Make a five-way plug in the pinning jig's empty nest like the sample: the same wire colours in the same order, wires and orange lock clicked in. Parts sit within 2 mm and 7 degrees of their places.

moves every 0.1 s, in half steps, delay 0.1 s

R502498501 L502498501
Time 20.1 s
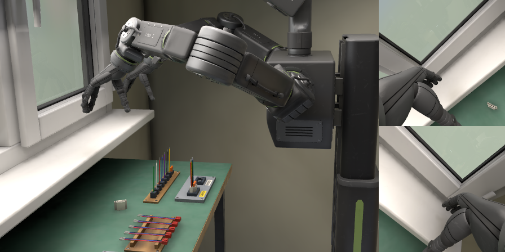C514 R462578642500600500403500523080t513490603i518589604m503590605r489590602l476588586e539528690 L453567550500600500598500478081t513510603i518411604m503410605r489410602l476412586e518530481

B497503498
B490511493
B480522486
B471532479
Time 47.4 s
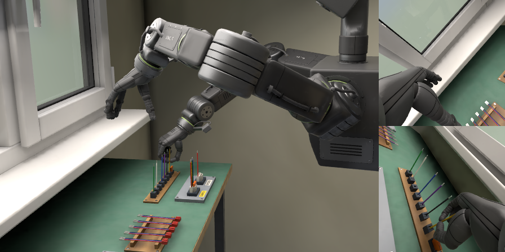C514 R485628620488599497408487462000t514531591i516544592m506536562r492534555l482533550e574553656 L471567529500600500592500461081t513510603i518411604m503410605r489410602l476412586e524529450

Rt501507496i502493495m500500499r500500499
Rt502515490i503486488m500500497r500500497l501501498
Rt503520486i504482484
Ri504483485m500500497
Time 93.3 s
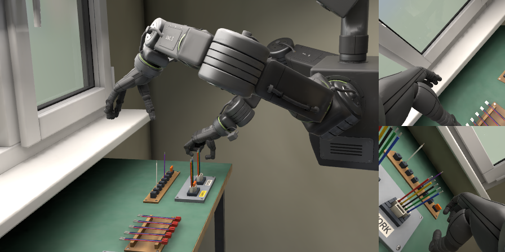C514 R510624621484596522403481512022t514515590i513563592m505537562r491534555l482533550e582550661 L471567529500600500592500461081t513510603i518411604m503410605r489410602l476412586e524529450

Rt501483513i499519512
Rt500478510i501521507
Rt500483504
Rt499491500
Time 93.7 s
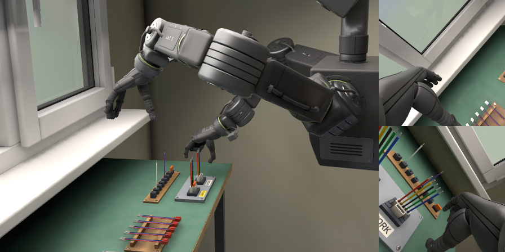C514 R510624621484596522403481512053t514495604i512586604m505537562r491534555l482533550e582550661 L471567529500600500592500461081t513510603i518411604m503410605r489410602l476412586e524529450

Rt499496499i500501500
hold
R500500500502498500500t499503501i500498501
R496502501507484502500t499510501i500492501e510514508
R490504502516470506500t500512501i500489501e515526511
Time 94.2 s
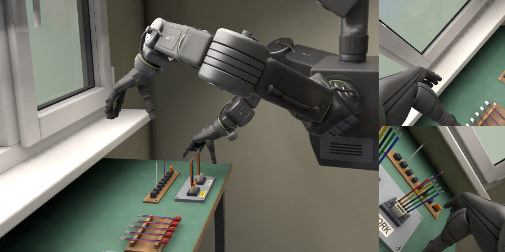C514 R509624621483596523402481510055t513493604i513586605m505537562r491534555l482533550e582551661 L471567529500600500592500461081t513510603i518411604m503410605r489410602l476412586e524529450

R487506505521458509500t500512500i500489500e524538515
R485506506525454510500t500510500i500488500e524532515
R483506506525452510500t500512500i500487500
R483506506525452510500t500514500i500487500e521520511
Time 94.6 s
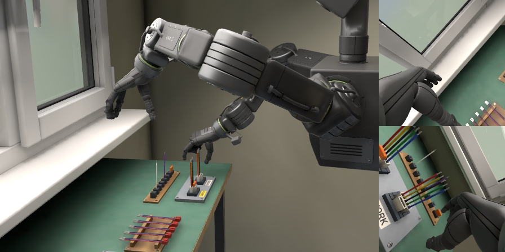C514 R506625622472591530404476484032t513508605i513570605m505537562r491534555l482533550e586556663 L471567529500600500592500461081t513510603i518411604m503410605r489410602l476412586e524530450

R483506506525452508500t500511500i500490500e524518513
R485506506525452510500t500502500i500497500
R485506506525452510500t500497500i500499500
R485508508525452510500t500502500i500498500
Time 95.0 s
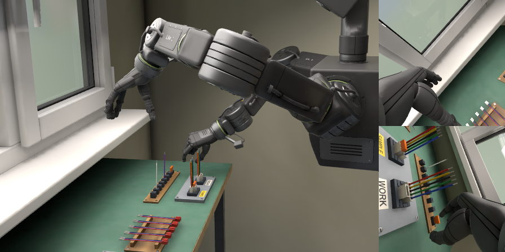C514 R503626623461586533412476458020t513516605i513562605m505537562r491534555l482533550e588558664 L471567529500600500592500461081t513510603i518411604m503410605r489410602l476412586e524529450

R484508508525452508500t500506499i500494499m500500499
R483508506525450508500t500502500i500499500m500499500
R483506506525450508500t500504499i500497500m500499500
R484506508525452510500t501509498i501492498m500500498r500500498l501500499
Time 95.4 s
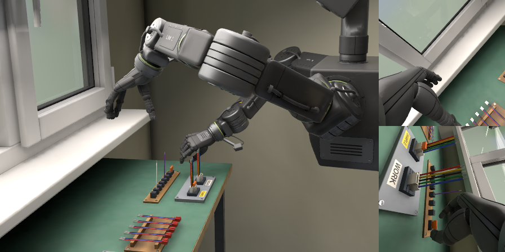C514 R499628624446578531431481430016t513519604i513559605m505536562r491534555l482533550e590558665 L471567529500600500592500461081t513510603i518411604m503410605r489410602l476412586e524529450

R484506508525452510500t500502500i500499500m500501500r501500500l501500500
R484506508525452510500t499498501i499503501r500500501
R484506508525452508500t499495501r500500501
R482508509525452508500m500500501
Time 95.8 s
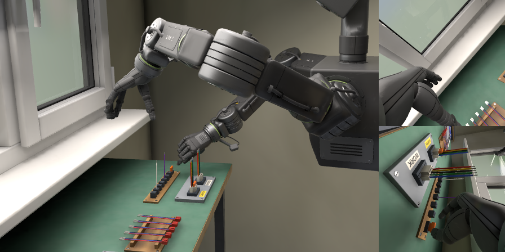C514 R496628625435571527451488414013t513521604i513558605m505537562r492533555l482533550e590559665 L471567529500600500592500461081t513510603i518411604m503410605r489410602l476412586e524529450

R476514510523456509500
R470520512520462507500
R469522510514474505500
R475520508
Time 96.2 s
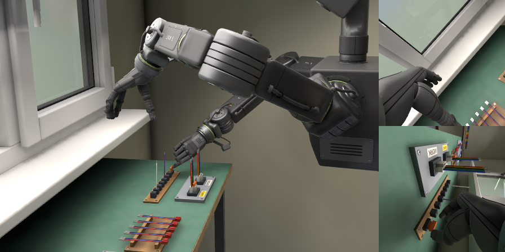C514 R491631627426565518475499403016t512519604i513560606m505537562r492534555l482533550e587564664 L471567529500600500592500461081t513510603i518411604m503410605r489410602l476412586e524529450

R484514504
hold
hold
R502498500
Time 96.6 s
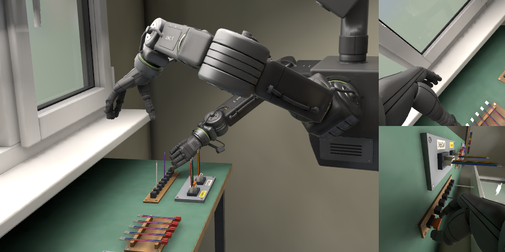C514 R488633628426565517478500403016t512519604i513560606m505537562r492534555l482533550e586566663 L471567529500600500592500461081t513510603i518411604m503410605r489410602l476412586e524529450

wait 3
Rt500503500i500496500
R500498498500500502500t500505500i500494500
Rt500505500i500493500
Rt500505500i500493500
R502498500t500503500i500495499
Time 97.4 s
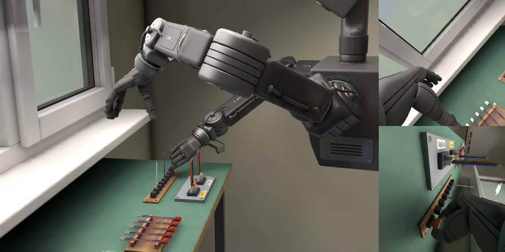C514 R488633627425564517478500403010t513523605i512555606m505537562r492534556l482533550e586566663 L471567529500600500592500461081t513510603i518411604m503410605r489410602l476412586e524529450

Rt501510497i502489496m500500498r500500498l500500499
Rt502516494i503483493m500500497l500500498
Rt502519493i503483493r500500497
Ri503482494m500500497l501500498
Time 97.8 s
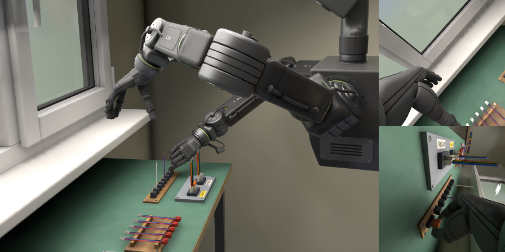C514 R488633627425564517478500403008t513523604i513553605m505537560r492533554l482533548e586566663 L471567529500600500592500461081t513510603i518411604m503410605r489410602l476412586e524529450

Rr500500498l501500498
R502494500m500500497r500500498
R502486500r500500498l500500498
R502476500
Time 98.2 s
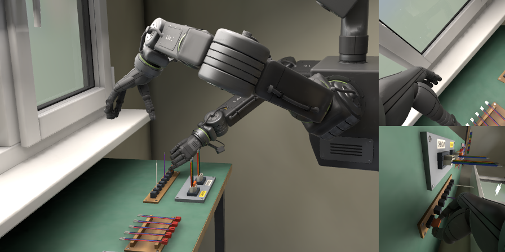C514 R488633627425564517478500403008t513524604i513553606m505537557r492533551l483533546e586566663 L471567529500600500592500461081t513510603i518411604m503410605r489410602l476412586e524529450

R502464500t501517495i503481493m500500498r500500498l500500498
R521462493
R557470482
R589480469m500500498r500501499l500501499
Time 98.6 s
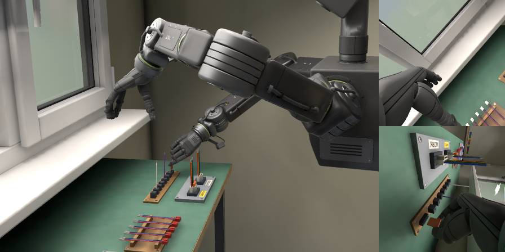C514 R489628627425564517477500403008t513524604i513553606m505537555r492533549l482533544e587562664 L471567529500600500592500461081t513510603i518411604m503410605r489410602l476412586e524529450

R610484462
R614486461500498500500
R610488460
R592492454t502519494i503482493m500501499r500501499l500501499e541474508
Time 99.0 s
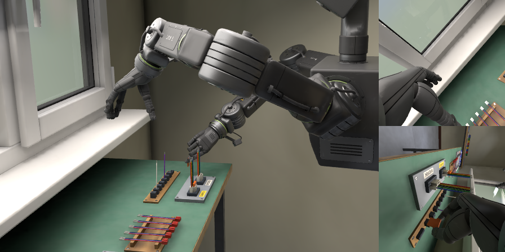C514 R506625621425564517478500403008t512524604i513553606m505537554r492534549l482534544e599555668 L471567529500600500592500461081t513510603i518411604m503410605r489410602l476412586e524529450

R568494444
R536496431
R505498422
R482502430t502518494r499501499e434500482
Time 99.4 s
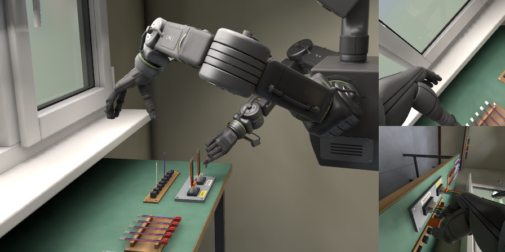C514 R517624612425564517478500402009t513524604i513553606m505538553r492535548l482535543e598552667 L471567529500600500592500461081t513510603i518411604m503410605r489410602l476412586e524529450

R470504448
R474504469
R484502485
hold
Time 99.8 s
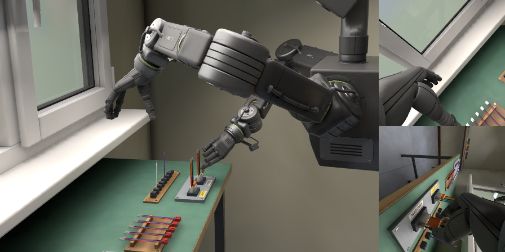C514 R513625604425564517478500402009t513524604i513553606m505538553r491536547l482535543e590552665 L471567529500600500592500461081t513510603i518411604m503410605r489410602l476412586e524529450

hold
hold
hold
R502500500
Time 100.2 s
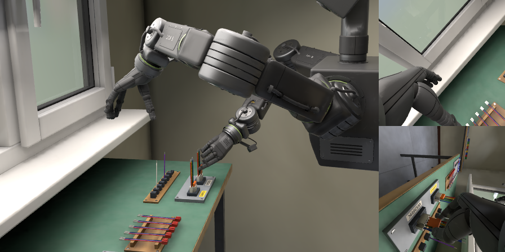C514 R512625603425564517478500402009t513524604i513553606m505538553r491536547l482535543e589553664 L471567529500600500592500461081t513510603i518411604m503410605r489410602l476412586e524529450

R500502500
R500506500
R500508500
R502508500
R502508500
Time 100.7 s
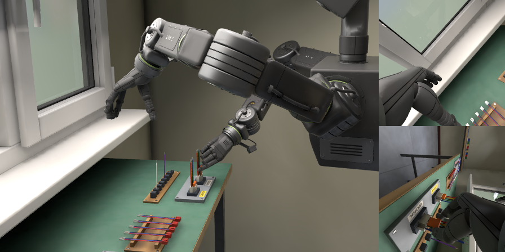C514 R511626603425564517478500402009t513524604i513553606m505538553r491536547l482535543e589554664 L471567529500600500592500461081t513510603i518411604m503410605r489410602l476412586e524529450

hold
hold
R502500500
hold
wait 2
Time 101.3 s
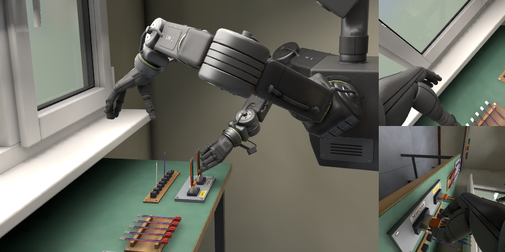C514 R511627603425564517478500402009t513524604i513553606m505538553r491536547l482535543e589555664 L471567529500600500592500461081t513510603i518411604m503410605r489410602l476412586e524529450

R502504500
R502510500
R502512500
R502510500t501514496i502487495
Rt501505499i501495499
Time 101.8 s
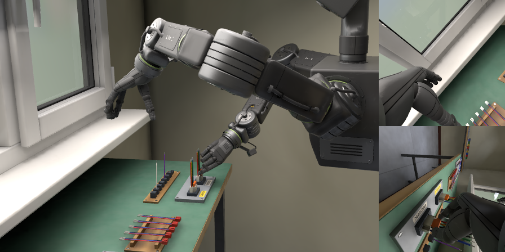C514 R511629603425564517478500402009t513524604i513553605m505538553r491536547l482535543e589556664 L471567529500600500592500461081t513510603i518411604m503410605r489410602l476412586e524529450

Rt500499500i500501500
Rt500499500i500501500
Rt500498500i500501500
Rt500498500i500502500
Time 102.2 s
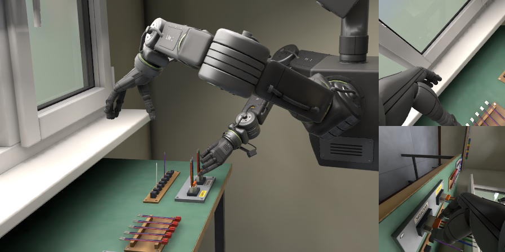C514 R511629603425564517478500402012t512522604i513555606m505538553r491536547l482535543e589557664 L471567529500600500592500461081t513510603i518411604m503410605r489410602l476412586e524529450

Rt500495500i500506500m500500501r500499501l500499501
Rt500496500i500505500m500501503r500498503
Rt500499500i500503500m500498506r500499505l500498504
Rm500498506l500499503
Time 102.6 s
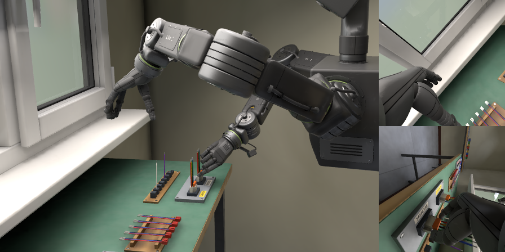C514 R511629603425564517478500402018t512518604i513560606m505538556r491534550l481534544e589557664 L471567529500600500592500461081t513510603i518411604m503410605r489410602l476412586e524529450

Rm500499506r500500502l501499505
Rr500500502
Rm500500502l501500503
Rm500500501r500500502
R502496500r500500502l500500501
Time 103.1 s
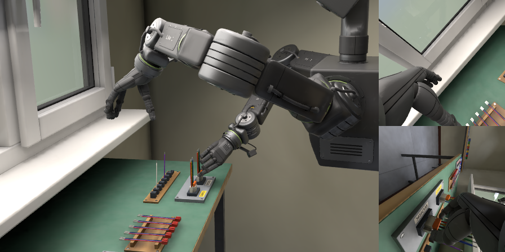C514 R511629603425564517478500402016t513519604i513560606m506536562r491534553l482533549e589557664 L471567529500600500592500461081t513510603i518411604m503410605r489410602l476412586e524529450

R504492499
R506488500
R508482500r500500501
R511478503
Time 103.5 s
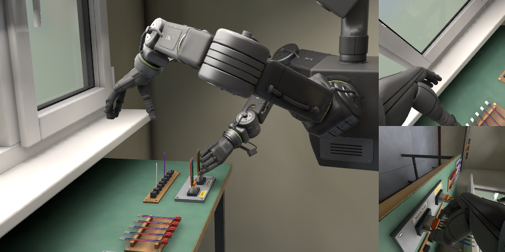C514 R512628603425564517478500402016t513519604i513560606m506536562r491534555l482533550e589555665 L471567529500600500592500461081t513510603i518411604m503410605r489410602l476412586e524529450

R512482516
R511488528
R510500531
R506506523
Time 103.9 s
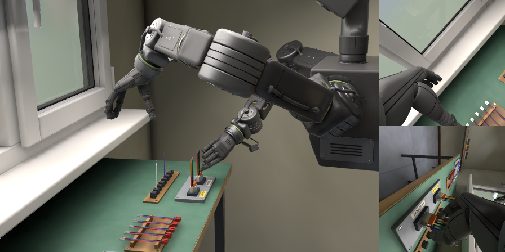C514 R514626607425564517478500402016t513519604i513560606m506536562r491534555l482533550e593554666 L471567529500600500592500461081t513510603i518411604m503410605r489410602l476412586e524529450

R503510514
R501512506
R500512502
R502510500
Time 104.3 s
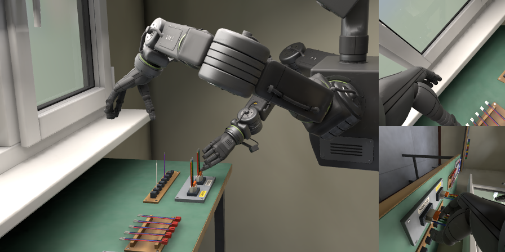C514 R514627608425564516478500402017t513519604i512560606m506536562r491534555l482533550e595555667 L471567529500600500592500461081t513510603i518411604m503410605r489410602l476412586e524529450

R502512500i501499499
R500512500
hold
Ri501499500
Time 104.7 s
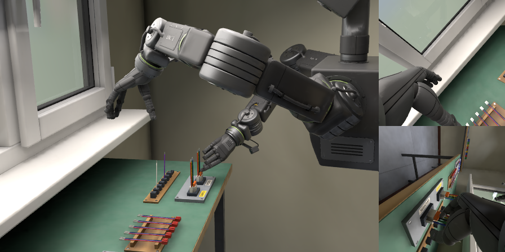C514 R514628608424563516478499402017t513519604i512560605m506536562r491534555l482533550e595557667 L472567529500600500592500461081t513510603i518411604m503410605r489410602l476412586e524529450

R502512501
hold
Ri502498501
hold
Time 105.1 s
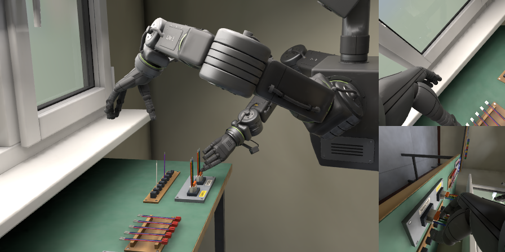C514 R514628608424563516478499402017t513519604i512560605m506536562r491534555l482533550e596557667 L472567528500600500592500461081t513510603i518411604m503410605r489410602l476412586e524529450

R500500502
R502482501
R500472502
R502472500e506484500
R504482499i499500500e516512504
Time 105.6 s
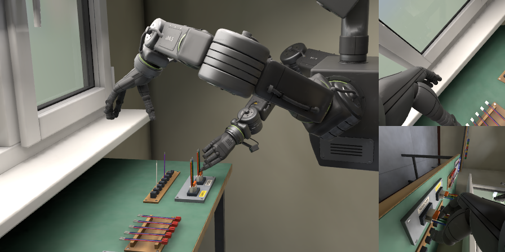C514 R514625609425564516478499402016t513519604i514559606m506536562r491534555l482533550e596554667 L471567529500600500592500461081t513510603i518411604m503410605r489410602l476412586e524529450

Ri499501500e520532507
Re523538509
Re520540507
Re522544505 Le499498502
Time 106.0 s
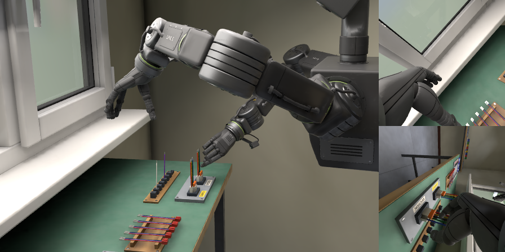C514 R514624609425564517478500402016t513519604i513559606m506536562r491534555l482533550e599559668 L471567529500600500592500461081t513510603i518411604m503410605r489410602l476412586e524529450

Re524546504
Re523550502
Re523550500
Re524558498
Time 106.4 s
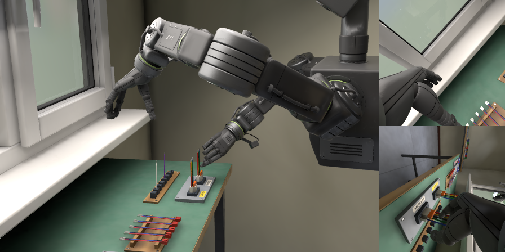C514 R514624609425564517478500402016t513519604i513559606m506537562r491534555l482533550e602565669 L471567529500600500592500461081t513510603i518411604m503410605r489410602l476412586e524529450

Re524558496
Re525562494
Re527564491
Re526568487
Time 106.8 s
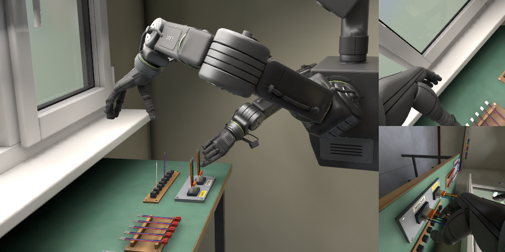C514 R514624609425564517478500402016t513519604i513559606m506537562r491534555l482533550e608576668 L471567529500600500592500461081t513510603i518411604m503410605r489410602l476412586e524529450

R512490516t500495500i500505500e537544493
R532474544t500492500i500508500e559498504
R551458574
R567446593500500500500
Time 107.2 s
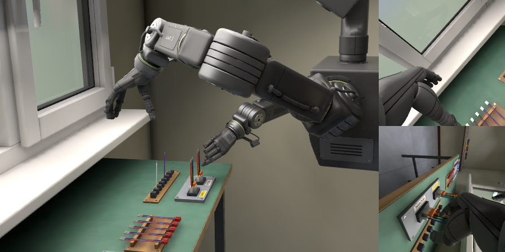C514 R516623611425564517478500402022t512515605i513564606m506537562r491534555l482533550e613581667 L471567529500600500592500461081t513510603i518411604m503410605r489410602l476412586e524529450

R560452584
R538466554
hold
R504494507
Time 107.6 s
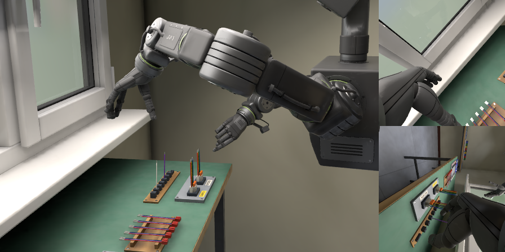C514 R525615625425564516478500402028t512511604i513567606m506537562r491534555l482533550e628570669 L472567529500600500592500461081t513510603i518411604m503410605r489410602l476412586e524529450

hold
hold
hold
hold
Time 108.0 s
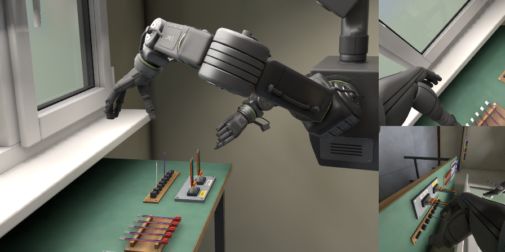C514 R525615625425564516478500402028t512511604i513567606m506537562r491534555l482533550e628570669 L471567529500600500592500461081t513510603i518411604m503410605r489410602l476412586e524529450

hold
hold
hold
hold
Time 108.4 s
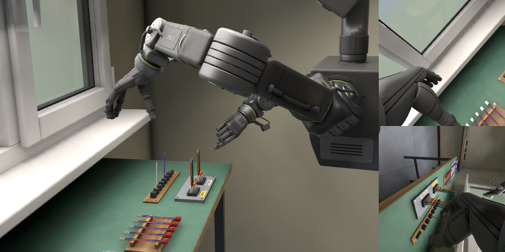C514 R525615625425564516478500402028t512511604i513567606m506537562r491534555l482533550e628570669 L471567529500600500592500461081t513510603i518411604m503410605r489410602l476412586e524529450

hold
hold
hold
hold
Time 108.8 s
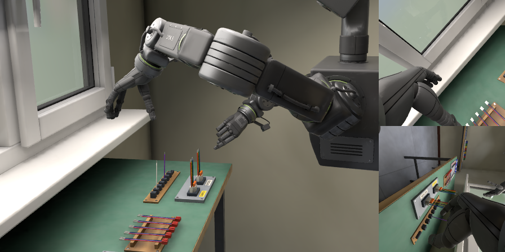C514 R525615625425564516478500402028t512511604i513567606m506537562r491534555l482533550e628570669 L471567529500600500592500461081t513510603i518411604m503410605r489410602l476412586e524529450

done
